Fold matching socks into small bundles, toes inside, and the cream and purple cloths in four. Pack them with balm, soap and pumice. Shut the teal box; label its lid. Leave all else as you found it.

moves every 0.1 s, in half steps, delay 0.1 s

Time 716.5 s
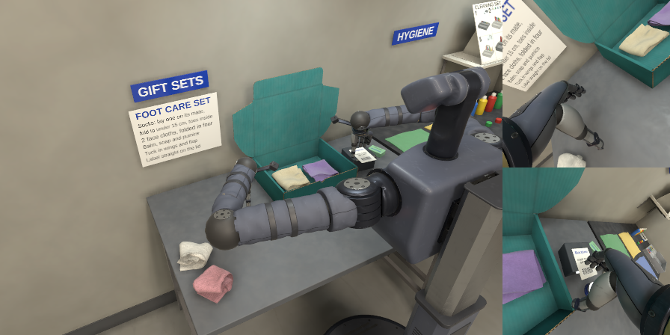C535 R607710576500600500549500587079t515500624i522594625m504594625r487594622l472595607e673651545 L484709504499600500527500404096t515513623i521394624m504394625r487393621l473399604e476650402

R572520493501532498500t500498500i500502500m500502500r500502500l500502499
R568526493499532497500
R563530495498532499500t500498500i500502500m500502500r500503500l499504498
R553530497500532500500
R542534496500530500500
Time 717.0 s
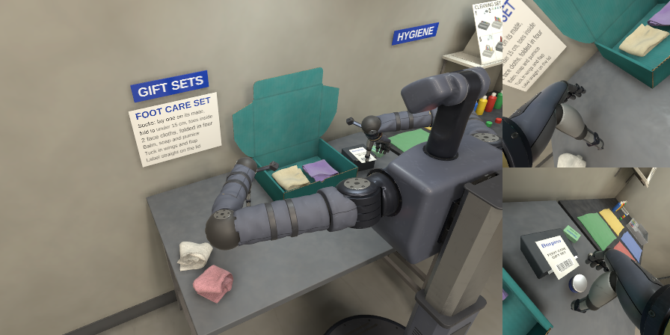C535 R625717574500600500574500568085t515497624i521597625m504597625r487597622l473595607e684655542 L484709504499600500527500404096t515513623i521394624m504394625r487393621l473399604e476650402

R534544499500524500500
R527556500500520500500
R518560500499516497500
R511560501500512500500
R504554500500508500500
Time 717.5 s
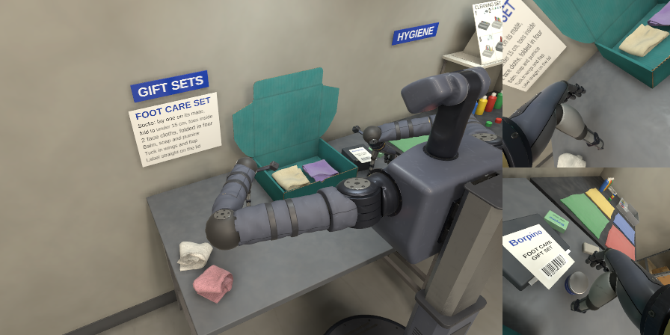C535 R633730574500600500585500552086t515496624i521598625m504597625r487598622l473594607e686661540 L484709504499600500527500404096t515513623i521394624m504394625r487393621l473399604e476650402

R503546499
R501538498
R500532500
R500524500
R501518498
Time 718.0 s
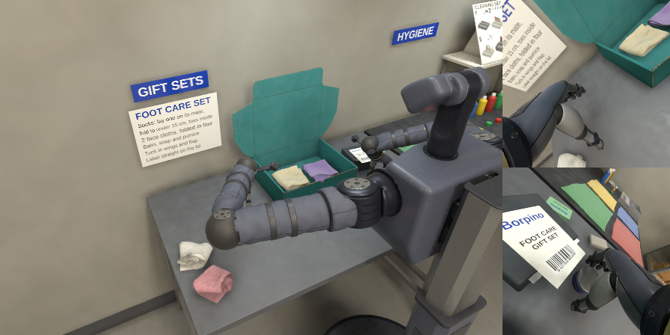C535 R634743574500600499587500549086t515496624i521598625m504597625r487598622l473594607e683667540 L484709504499600500527500404096t515513623i521394624m504394625r487393621l473399604e476650402

hold
R500502500
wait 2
Rt500506500i500496500m500495500r500496500l499497501
Rt500507500i500495500m500494500r500495500
Rt500507500i500495500r500495500
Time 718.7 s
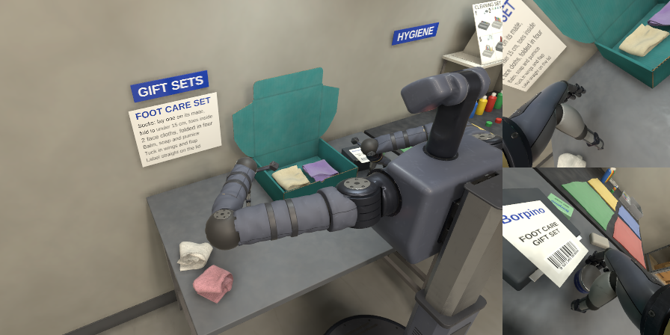C535 R634745574500600500587500549081t515499624i521595625m504595625r487596622l473591608e683668540 L484709504499600500527500404096t515513623i521394624m504394625r487393621l473399604e476650402

Rt500502500i500499500m500499500r500495500
Rt500507500i500497500m500498500r500493500l499500500
Rt500505500i500496500m500496500r500497500l500499500
Rt500506500i500495500m500495500r500495500l500498500
Ri500495500m500495500r500496500l500500499
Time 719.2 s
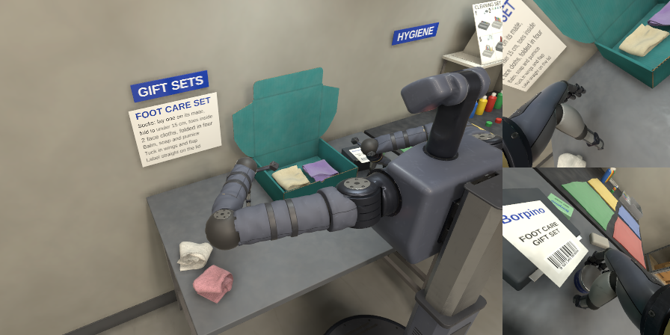C535 R634745574500600500587500549066t515508624i521589625m504589625r487588622l473585610e683668540 L484709504499600500527500404096t515513623i521394624m504394625r487393621l473399604e476650402

Ri500495500m500495500l499502499
Rt500507500m500499500l499503498
Rt501514499i500494500m500497500r500497500l499501498
Rt501520498i500491500m500495500r500496500l499500498
Rt501518497i500490499m500493499r500495500l499498498
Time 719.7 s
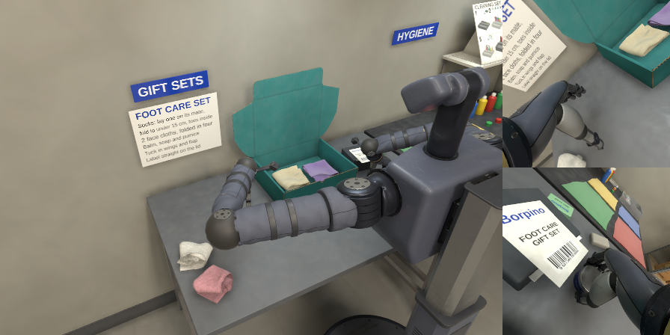C535 R634745574500600500587500549051t515518624i521582625m504585625r487583622l473583611e683668540 L484709504499600500527500404096t515513623i521394624m504394625r487393621l473399604e476650402

Rt501517497i500489499m500491499r500495500l499497499
Rt501517497i500489499r500496500l500497500
Rm500491499
Rt501518496l500498500
Rr500498500l500499500
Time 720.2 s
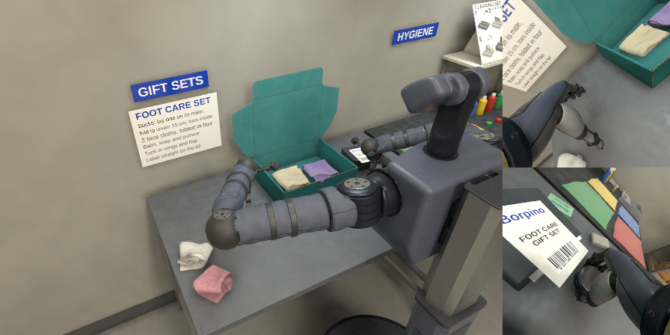C535 R634745574500600500587500549048t516519624i521580625m504583625r487578622l473579609e683668540 L484709504499600500527500404096t515513623i521394624m504394625r487393621l473399604e476650402

hold
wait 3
R500494500
R500486500
R500478500
R500474500t499518496i499490499r501497499
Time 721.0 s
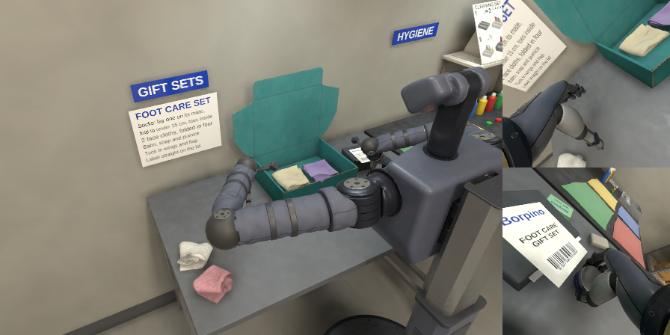C535 R633743574500600500587500549048t516519624i521580625m504583625r487578622l473578609e683667540 L484709505499600500527500404096t515513623i521394624m504394625r487393621l473399604e476650402

R500470500
R498466499
R498460499
R498458499502500501500
R496456498
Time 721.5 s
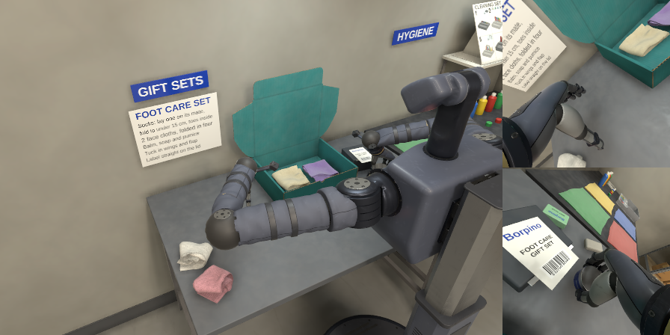C535 R633734574500600500587500549048t515519624i521580625m504583625r487578621l473578609e685663540 L484709505499600500527500404096t515513623i521394624m504394625r487393621l473399604e476650402

R492452498
R484452497e488466510
R472452493e477452515
R464452491e470448516
R458458491498502499500e456450516
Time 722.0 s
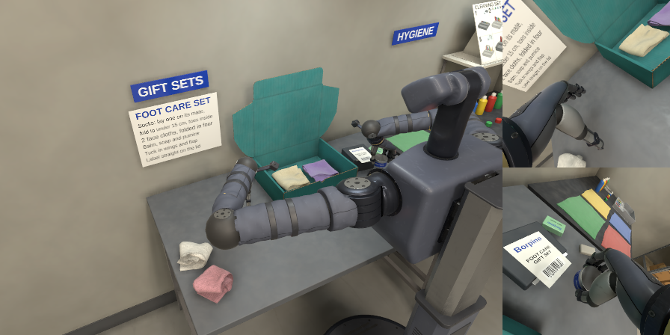C535 R630722573499600501587500549048t515519624i521580625m504583625r487578621l473578609e683655542 L484709505499600500527500404096t515513623i521394624m504394625r487393621l473399604e476650402

R457468492e455454514
R457478492500502500500e454466511
R454488493e451474509
R452494494500502500500e445474507 Le499494502
R447496494r500498500e437468505
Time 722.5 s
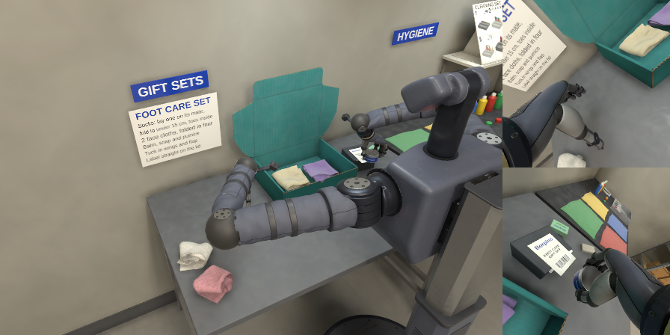C535 R617714570500600500588500548048t515519624i521580625m504583625r487578621l473578609e671644546 L484709504499600500527500404096t515513623i521394624m504394625r487393621l473399604e476649402

R442496496500502500500e435466501
R441494498e434472499
R441496498500502500500e435488497
R441496498500504500500
R444498497
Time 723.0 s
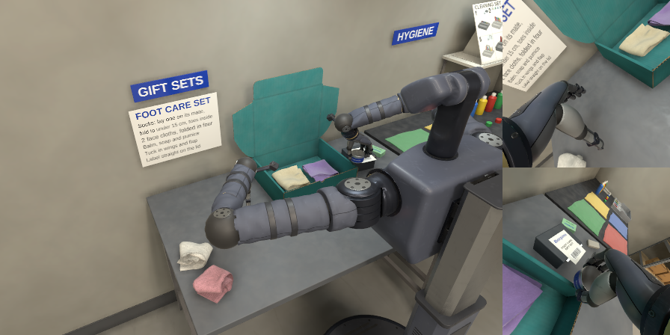C535 R603713569500600500589500546048t515519624i521580625m504583625r487578622l473578609e652637546 L484709504499600500527500404096t515513623i521394624m504394625r487393621l473399604e475649402

R448500497
R453500497499502502500
R458500495
R464506496
R468522498502500501500
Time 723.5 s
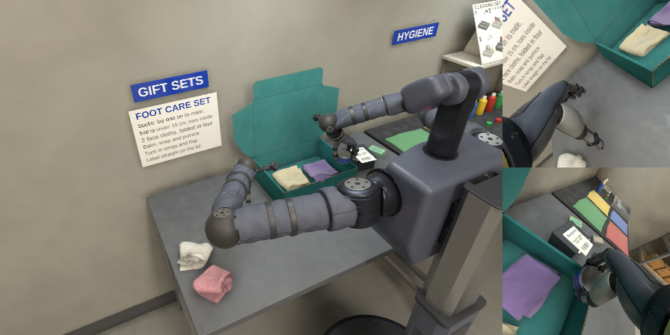C535 R587713568500600500590500544048t515519624i521580625m504583625r487578622l473578609e639640544 L484709504499600500527500404096t515513623i521394624m504394625r487393621l473399604e475649402

R470538497
R477552498
R481556497
R488554497
R496550498
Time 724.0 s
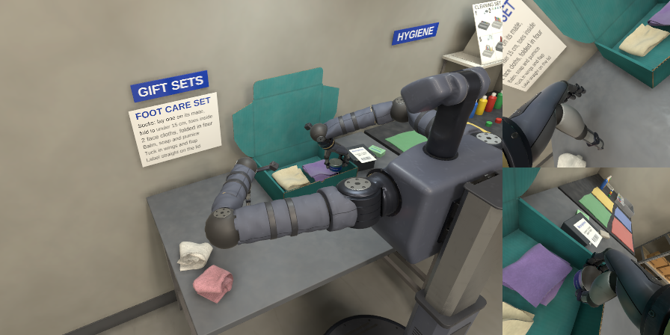C535 R580724568499600500590500543048t515519624i521580625m504583625r487578622l473578609e630647541 L484709505499600500527500404096t515513623i521394624m504394625r487393621l473399604e475649402

R501548498
R501544498
R500538500e494534495
R500532500
R500528500
